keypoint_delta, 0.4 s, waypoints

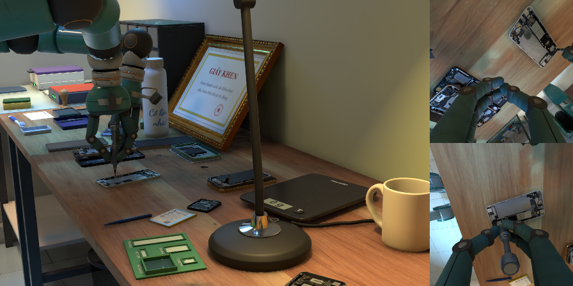R -223 323 1199, 0 100 0, 93 0 36, 3, tips 0 -9 145, 12 9 146, -12 13 145. L -231 334 1342, -20 95 -23, -33 -29 -90, 0, tips 0 6 145, 12 -4 146, -12 -3 146. Base. Camera 391, -1 25 97, 100 2 0

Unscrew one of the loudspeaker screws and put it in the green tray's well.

R503500501506499519496499485t500521488i500490496m500478489 L500501500t500498499i500502499m500502500 B500500500
